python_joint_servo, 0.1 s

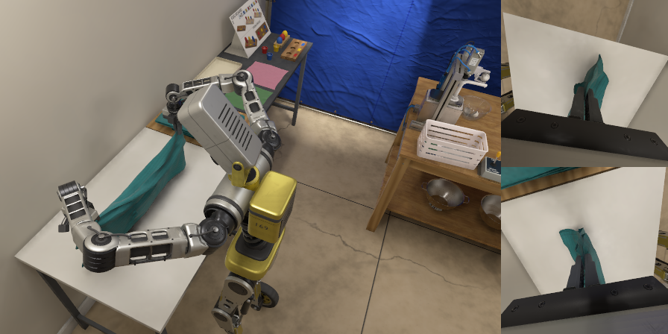R joints 115 49 -121 87 -73 80 -58, 496 -299 265, 0 0 -100, -100 1 0, 4. L joints 115 47 -121 86 -72 79 123, 501 285 265, 1 0 -100, 100 -1 1, 5. Torso joints 485. Base. Camera -274 738 1385, 25 -64 -73, -91 -41 4
right.servo_j([2.013, 0.847, -2.115, 1.515, -1.269, 1.390, -1.005])
right.gripper.move(0.004)
left.servo_j([2.004, 0.813, -2.106, 1.506, -1.264, 1.380, 2.148])
left.gripper.move(0.005)
torso.move(0.485)
base.move(0.000, 0.000, 0.000)

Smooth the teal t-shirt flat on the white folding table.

right.servo_j([2.097, 0.873, -2.108, 1.556, -1.240, 1.462, -0.991])
right.gripper.move(0.000)
left.servo_j([2.078, 0.843, -2.085, 1.543, -1.241, 1.457, 2.159])
left.gripper.move(0.000)
